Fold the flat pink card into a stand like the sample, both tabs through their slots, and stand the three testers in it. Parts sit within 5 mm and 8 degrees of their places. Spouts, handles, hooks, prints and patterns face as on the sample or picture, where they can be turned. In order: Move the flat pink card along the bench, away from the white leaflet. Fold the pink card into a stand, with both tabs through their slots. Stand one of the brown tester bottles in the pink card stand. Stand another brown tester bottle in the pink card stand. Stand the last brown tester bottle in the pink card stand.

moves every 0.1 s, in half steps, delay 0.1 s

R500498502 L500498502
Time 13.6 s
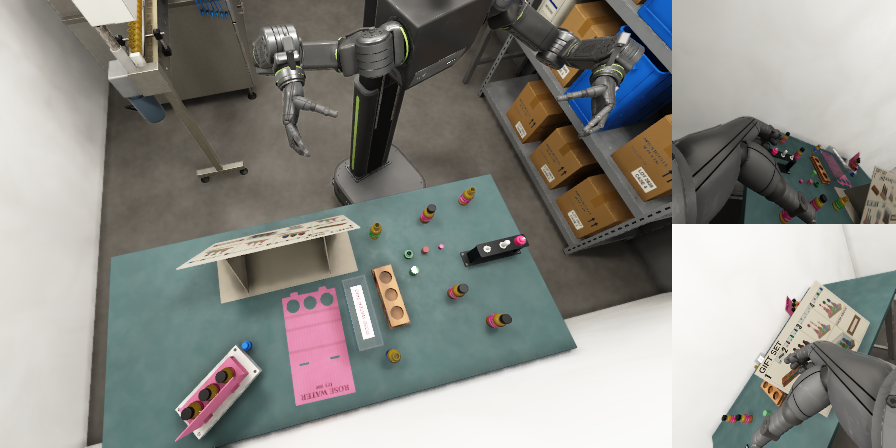C568 R492631354580526445440541432081t513490603i518589604m503590605r489590602l476588586e453662447 L643646379410527467464495593081t513510603i518411604m503411605r489410602l476412586e682680475

R500494502 L500494502
R500482502e500482500 L500482502e500482500
R500462502e500464500 L500462502e500464500
R500442504e500446500 L500444504e500446500
R500428504e499434496 L500428504e502436496
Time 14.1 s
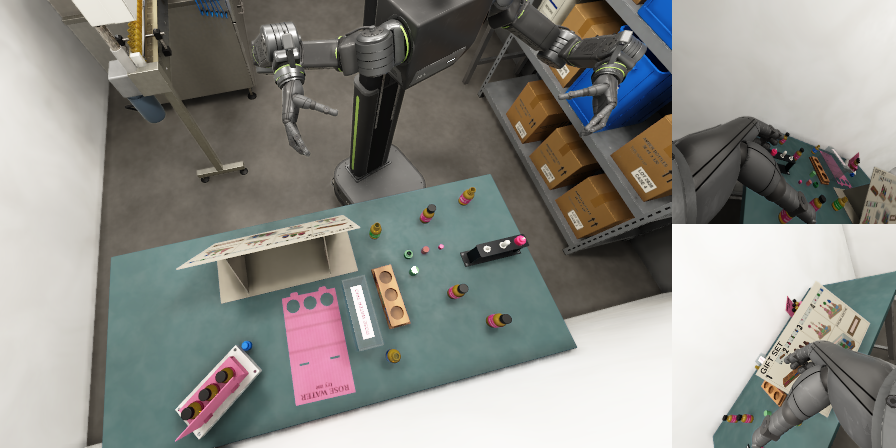C568 R492630354580526445440541432081t513490603i518589604m503590605r489590602l476588586e453660446 L643645379410527467464495593081t513510603i518411604m503411605r489410602l476412586e682678475

R500428504e499434496 L500428504e502436496
R500432502e498436498 L500432502e502438496
R500440502e500442500 L500440502e500442500
R500444502e502444502 L500444502e500442502
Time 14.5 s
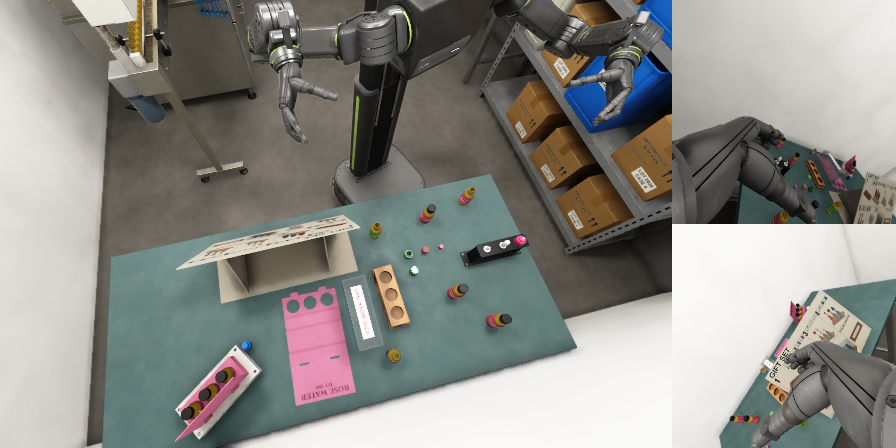C568 R492619354580526445440541432081t513490603i518589604m503590605r489590602l476588586e453650446 L643634379410527467464495593081t513510603i518411604m503411605r489410602l476412586e682668475

R500450502e503448506 L500450502e497446506
R500464504e503462506 L500464504e497458506
R500480504
hold
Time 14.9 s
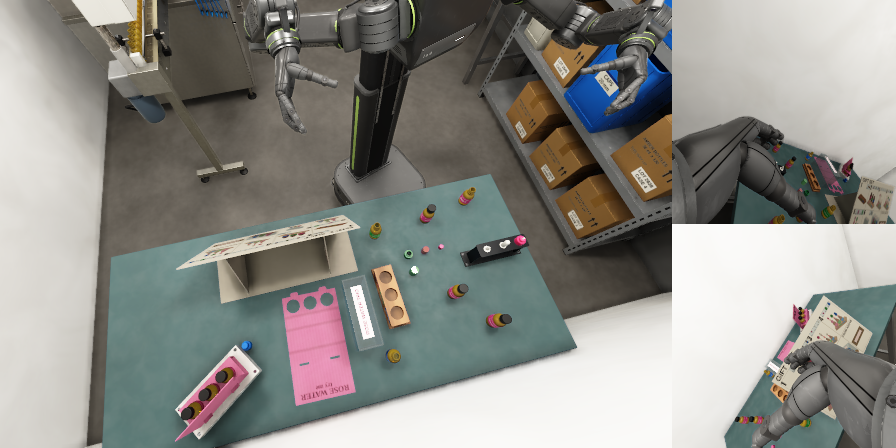C568 R492611354580526445440541432081t513490603i518589604m503590605r489590602l476588586e453642446 L643626379410527467464495593081t513510603i518411604m503411605r489410602l476412586e682660475

hold
hold
L500498502
R502498502500500498500
R510496503501496494500
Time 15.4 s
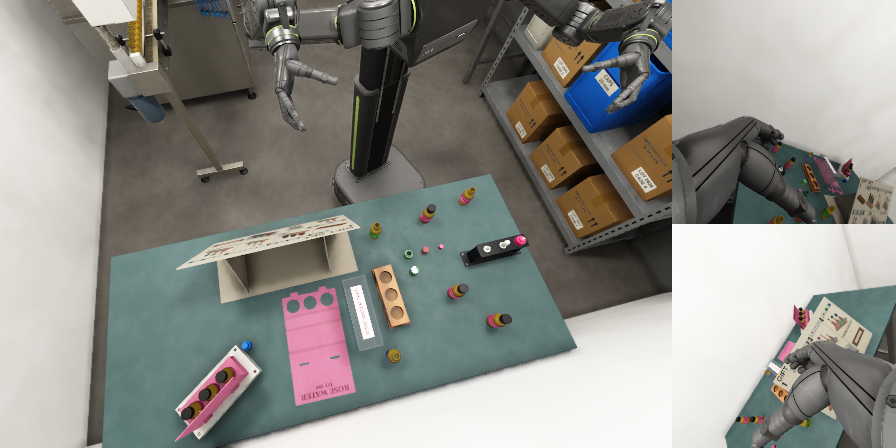C568 R492610354580526445440541432081t513490603i518589604m503590605r489590602l476588586e453641447 L643625379410527467464495593081t513510603i518411604m503411605r489410602l476412586e682658475

R522490505500492484500e500496498
R537484509502486472500e498500498
R553476513503480458500e498498498
R566466518507474444500e499496496
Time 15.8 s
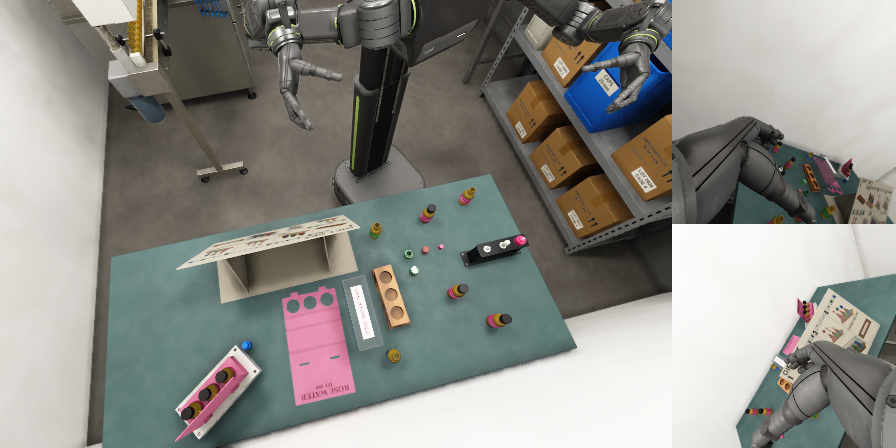C568 R496609354584519449446546429081t513490603i518589604m503590605r489590602l476588586e453641446 L643625379410527467464495593081t513510603i518411604m503411605r489410602l476412586e682658475

R576452524511468429500e497498494
R577438530515464415500e499496494
R574422534523462400500e497498492
R564408536530460387500e497498494
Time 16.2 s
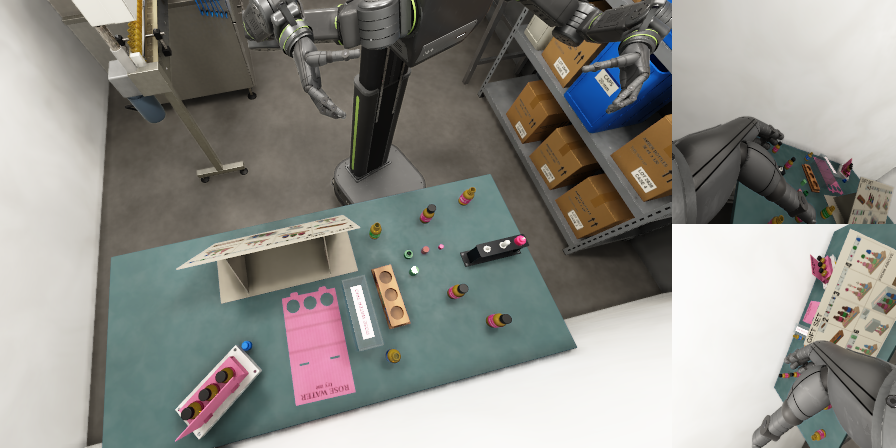C568 R507601358592489464479564426081t513490603i518589604m503590605r489590602l476588586e453640446 L643625379410527467464495593081t513510603i518411604m503411605r489410602l476412586e682659475

R548396532540460374500e497496490
R525388525551460365500e497496490
R499386512564460357500e498496488
R472394495575458352500e498498486
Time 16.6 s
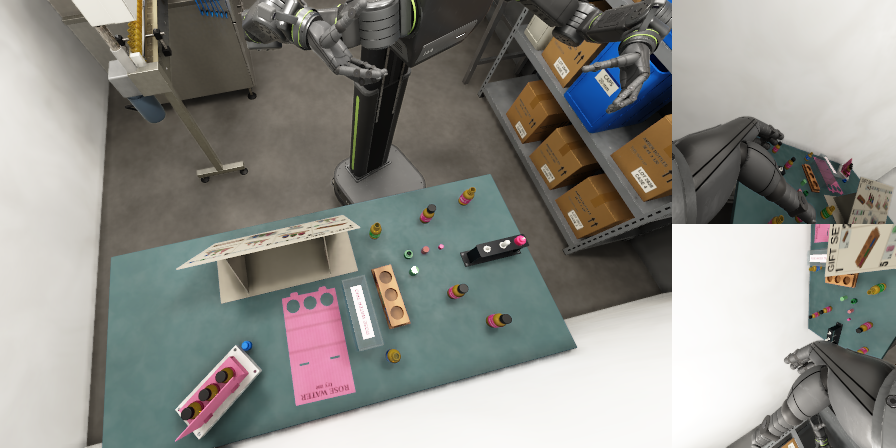C568 R514584363575439474538572442081t513490603i518589604m503590605r489590602l476588586e452639444 L643625379410527467464495593081t513510603i518411604m503411605r489410602l476412586e682659475

R449410471588460348500e498496484
R432436449600460347500e498496484
R423470426612460347500e498496484
R424508412622460350500e498498486
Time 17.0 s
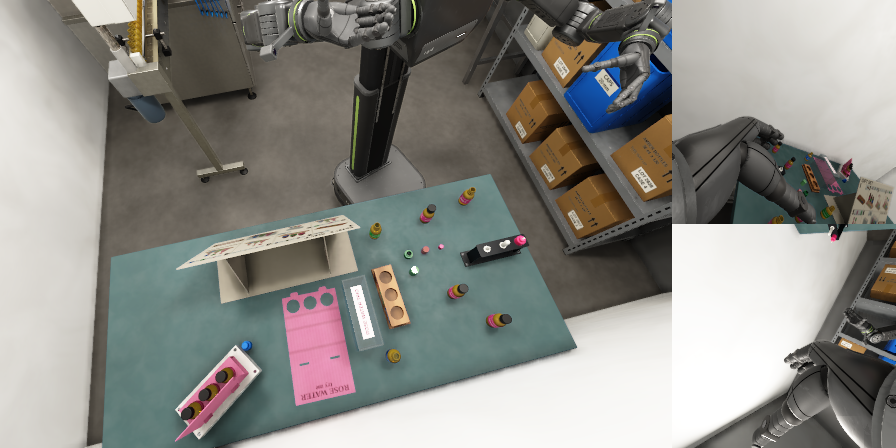C568 R507570359529415455588542477081t513490603i518589604m503590605r489590602l476588586e452638442 L643625379410527467464495593081t513510603i518411604m503411605r489410602l476412586e682658475

R436546403629458355500e498494484
R454582403632458363500e498496486
R478610415635458370500e498494486
R503632432638458380500e498496488
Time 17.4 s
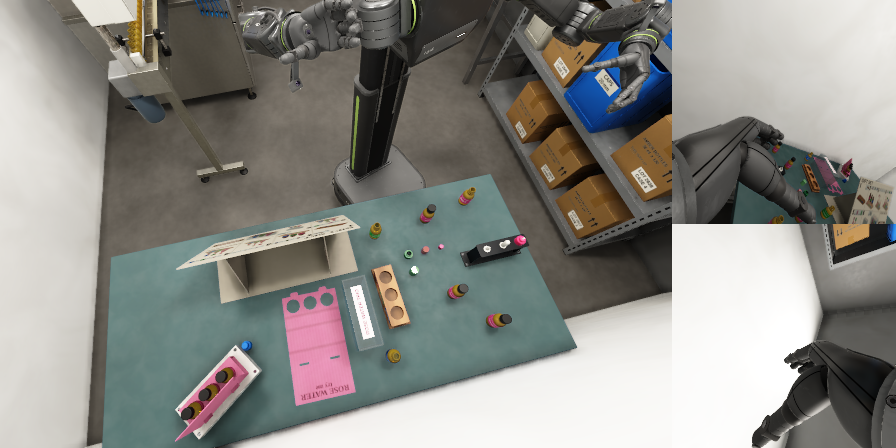C568 R495575344489454412596471504081t513490603i518589604m503590605r489590602l476588586e451637440 L643625379410527467464495593081t513510603i518411604m503411605r489410602l476412586e682658475

R528642455637456388500e498496488
R547648478636456398500e497494490
R561648498634458410500e498486486
R569642515631460420500e496482487
